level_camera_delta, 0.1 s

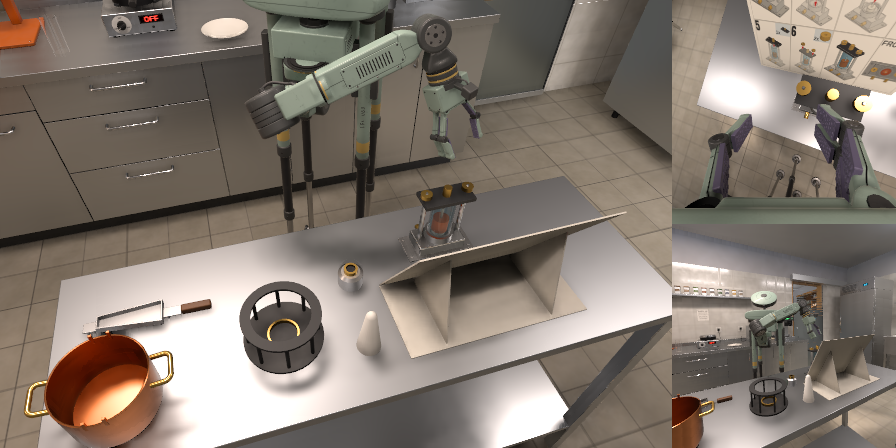R 281 630 867, 38 90 -24, -82 20 -54, 80. Base. Camera 886, 0 72 70, 100 0 0

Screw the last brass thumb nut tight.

R488492540499495500520 B500500500
